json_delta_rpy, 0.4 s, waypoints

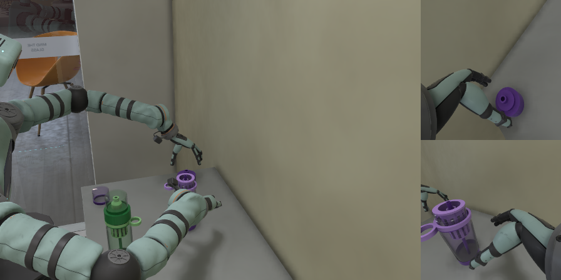R 589 -45 911, -14 72 -68, 99 17 -3, 81, tips 13 -10 103, 18 89 104, 3 90 105. L 646 292 874, 0 0 -100, -98 19 0, 81, tips 13 8 104, 18 -87 105, 3 -88 105. Base. Camera 302 -1028 1606, 28 86 -43, 95 -31 1

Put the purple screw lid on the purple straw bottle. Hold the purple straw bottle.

{"right": {"position": {"x": 1.2, "y": -1.3, "z": -33.2}, "rotation": {"roll": 9.1, "pitch": 0.0, "yaw": 3.0}, "thumb": {"thumb_x": 0.0, "thumb_y": 0.3, "thumb_z": 0.2}, "index": {"index_x": -0.4, "index_y": -0.4, "index_z": 0.0}, "middle": {"middle_x": 0.2, "middle_y": -0.4, "middle_z": -0.1}}, "left": {"position": {"x": 0.0, "y": 0.1, "z": -0.1}, "rotation": {"roll": 0.1, "pitch": 0.0, "yaw": -0.2}, "thumb": {"thumb_x": 0.0, "thumb_y": 0.5, "thumb_z": 0.1}, "index": {"index_x": 0.0, "index_y": -0.2, "index_z": -0.1}, "middle": {"middle_x": 0.1, "middle_y": -0.2, "middle_z": 0.0}}, "base": {"forward": 0.2, "left": 0.0, "turn_left": 0.0}}
